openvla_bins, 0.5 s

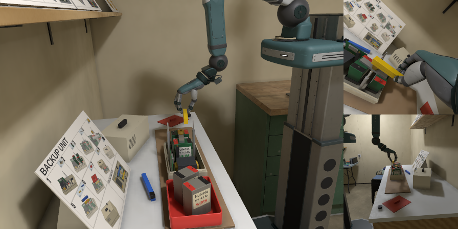R 56 -17 1149, -9 96 27, -100 -8 -5, 11, tips 15 35 124, 21 61 125, 5 61 125. Camera 587, -5 -94 -35

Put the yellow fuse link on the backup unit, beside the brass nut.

130 167 124 128 119 124 0 128 128 128 128 128 128 128 128 128
